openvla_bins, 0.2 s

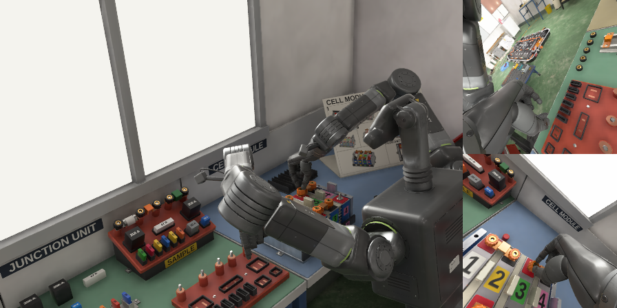R 213 94 1517, 8 91 41, -69 -24 68, 1, tips 15 35 124, 16 59 126, 7 44 74, -10 40 66, -22 39 60. L 37 234 1218, 8 91 42, -17 -40 90, 20, tips 15 -22 124, 15 -71 126, 7 -43 74, -10 -40 66, -22 -39 59. Base. Camera 1724, -8 -91 -41

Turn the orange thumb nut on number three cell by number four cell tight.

128 128 128 121 58 97 3 128 128 128 128 128 128 128 128 128 128 128 128 128 128 128 128 128 128 128 128 128 54 128 128 128 128 128 128 128 128 128 128 128 128 128 128 128 128 128 128
